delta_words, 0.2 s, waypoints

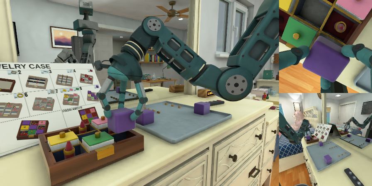R -54 120 430, -14 99 1, 79 11 60, 60, tips 0 -38 152, 33 19 152, -34 19 152. Base. Camera 238, 0 15 99, 100 2 0

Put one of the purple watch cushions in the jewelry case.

R down 14 tipaway 0 close 15t500506499i490494497m510494497 B500500500
